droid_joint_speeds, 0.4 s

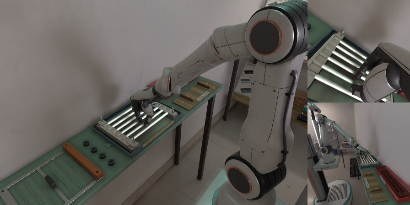R joints 17 0 134 39 12 -53, 548 -101 908, 3 -1 -100, 99 -10 4, 4, tips 21 48 175, 22 83 178, 10 64 89, -13 60 79, -32 59 72. Torso joints 477. Base. Camera 2 470 1570, 53 -62 -58, -77 -64 -2

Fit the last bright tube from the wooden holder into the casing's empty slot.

[-0.09, -0.07, 0.00, -0.49, 0.02, 0.55, 0.89, 0.001, -0.002, 0.001, 0.001, 0.004, 0.001, 0.000, 0.000, 0.000, 0.000, 0.000, 0.000, 0.000, 0.000, 0.000, 0.000, 0.000, 0.000, 0.000]
